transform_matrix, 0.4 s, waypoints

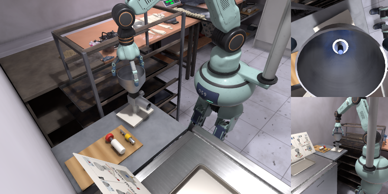R 468 -149 251, 0 0 -100, -68 74 0, 136, tips 0 -76 147, 66 38 147, -66 38 147. Base. Camera 850 489 743, -44 -62 -65, -78 62 -6
matrix: -0.735 -0.678 -0.002 0.468 -0.678 0.735 -0.004 -0.149 0.004 -0.001 -1.000 0.251; gripper: 0.136; thumb: 0.000 -0.076 0.147; index: 0.066 0.038 0.147; middle: -0.066 0.038 0.147
base: 0.000 0.000 0.000

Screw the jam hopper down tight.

matrix: -0.710 -0.704 -0.001 0.468 -0.704 0.710 -0.004 -0.149 0.004 -0.002 -1.000 0.250; gripper: 0.125; thumb: 0.000 -0.068 0.147; index: 0.059 0.034 0.147; middle: -0.058 0.034 0.147
